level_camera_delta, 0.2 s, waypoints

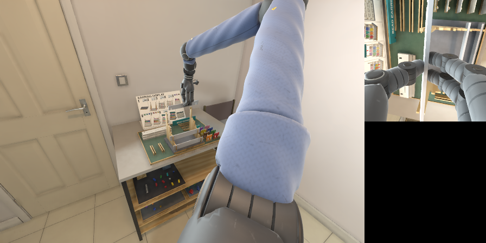R 24 362 936, -8 98 16, 45 18 -87, 0, tips 0 -11 175, 15 11 177, -15 11 178. Base. Head -62 28. Camera 654, 0 48 88, 100 0 0

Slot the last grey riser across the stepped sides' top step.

R495531467498500499500t500524488i500480490m500480490 B500500500 E500500
